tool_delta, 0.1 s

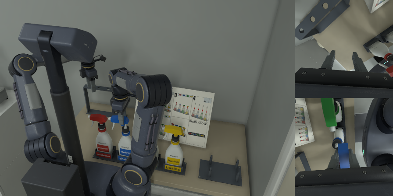R -116 761 928, 0 100 0, -24 0 -97, 23. L -301 754 1191, 0 100 0, 53 0 -84, 46. Base. Camera 1891, 0 57 82, 100 1 0

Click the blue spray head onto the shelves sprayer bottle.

R501489503500497500477 L500500500500500500500 B500500500
